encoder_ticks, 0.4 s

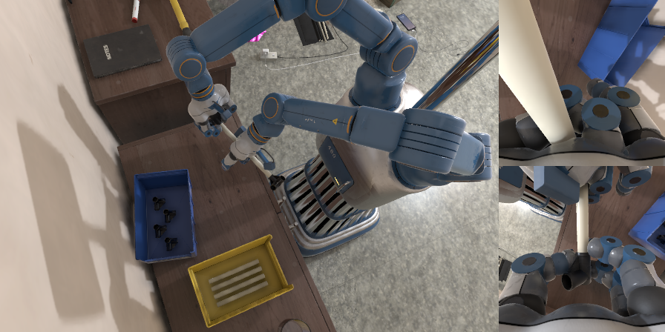R joints -6 44 -9 68 0 82 -15, 535 -161 243, -23 24 -94, 94 30 -15, 8, tips 0 -15 106, 17 15 108, -16 15 110. L joints -19 48 19 102 -84 48 -66, 533 -64 186, 55 5 -84, 77 35 53, 0, tips 0 17 119, 15 11 51, -15 12 51. Torso joints 182. Camera 679 246 1000, -21 -32 -92, -92 38 8
1984,2544,1951,2821,2050,2980,1877,8,0,-15,106,17,15,108,-16,15,110,1828,2592,2264,3205,1095,2598,1303,0,0,17,119,15,11,51,-15,12,51,182

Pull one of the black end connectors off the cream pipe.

1985,2544,1951,2820,2050,2981,1876,0,0,-13,105,13,10,106,-13,9,106,1825,2591,2260,3205,1101,2598,1364,11,0,20,119,14,-15,30,-15,-16,29,182
